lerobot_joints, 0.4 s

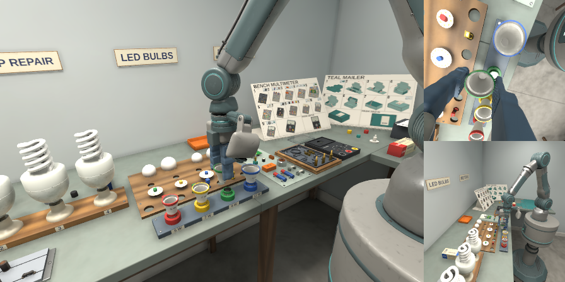R joints -33 22 123 2 37 -59, 385 236 83, -5 0 -100, -100 -1 5, 50. Torso joints 136. Base. Camera -42 502 385, 82 -43 -37, -48 -87 -6
{"j1.pos": -32.9, "j2.pos": 21.7, "j3.pos": 123.3, "j4.pos": 2.2, "j5.pos": 37.1, "j6.pos": -59.2, "grip.pos": 55, "t1.pos": 136.1, "forward.pos": 0.0, "left.pos": 0.0, "turn_left.pos": 0.0}

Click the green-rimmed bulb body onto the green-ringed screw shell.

{"j1.pos": -34.7, "j2.pos": 20.3, "j3.pos": 126.6, "j4.pos": 3.1, "j5.pos": 35.9, "j6.pos": -58.1, "grip.pos": 40, "t1.pos": 136.1, "forward.pos": 0.0, "left.pos": 0.0, "turn_left.pos": 0.0}
